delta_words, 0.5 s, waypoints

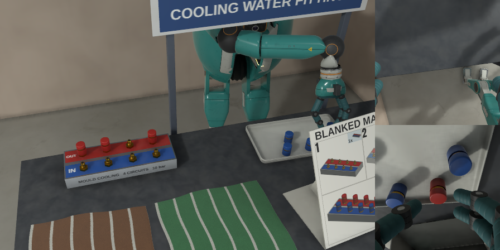R 433 807 963, 8 93 -37, 98 -1 20, 37, tips 0 -27 146, 12 27 147, -12 27 147. L 723 611 1133, 1 99 -13, -100 0 -7, 126, tips 0 75 145, 12 -74 147, -12 -74 147. Base. Camera 877, 0 64 77, 100 1 0

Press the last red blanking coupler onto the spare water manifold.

R right 3 down 36 near 16 tipnear 1 cw 1 close 1t500500500i500500500m500500500 L right 0 tipaway 0
